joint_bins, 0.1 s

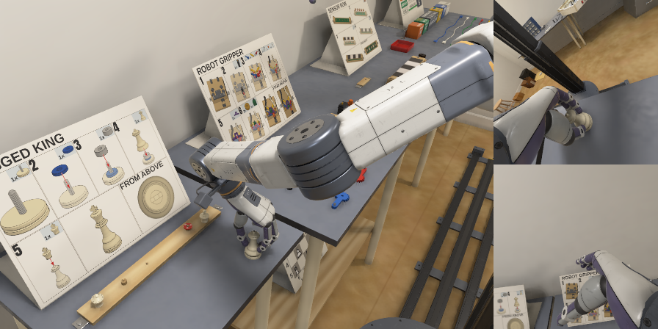R joints 86 44 -78 124 -145 69 -57, 575 -47 492, 39 65 -66, 91 -39 15, 96, tips 15 -12 123, 21 106 124, 4 106 125, -13 107 122, -28 104 102. L joints 49 43 -78 63 93 -91 -146, 430 338 34, 1 0 -100, 95 31 1, 21, tips 16 -29 124, 24 -64 125, 6 -65 125, -10 -41 60, -22 -40 54. Torso joints 905. Camera 81 928 719, 44 -69 -57, -83 -56 3

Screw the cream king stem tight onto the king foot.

128 128 128 128 128 128 128 255 128 128 128 128 128 128 128 128 128 128 128 128 128 128 128 128 127 128 128 127 128 128 15 128 128 128 128 128 128 128 128 128 128 128 128 128 128 128 128
